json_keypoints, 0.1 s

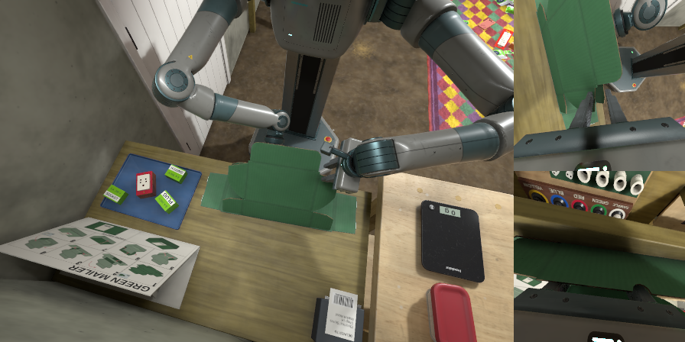R 594 2 19, 78 11 -62, -14 99 0, 91. L 525 174 173, -24 -24 -94, -96 -7 26, 30. Base. Camera 897 99 896, -39 -16 -91, -32 95 -3
{"right": {"points": [500.4, -11.0, 93.7, 601.6, -52.5, 19.4, 585.8, 57.4, 19.4]}, "left": {"points": [554.0, 202.2, 285.8, 501.4, 172.1, 179.3, 549.5, 175.8, 166.2]}, "base": [0.0, 0.0, 0.000]}

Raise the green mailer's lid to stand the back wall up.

{"right": {"points": [502.2, -12.9, 84.1, 600.8, -54.8, 6.6, 585.3, 55.1, 7.0]}, "left": {"points": [533.3, 199.2, 263.5, 480.2, 169.0, 157.3, 528.2, 172.7, 144.0]}, "base": [0.1, 0.0, 0.000]}
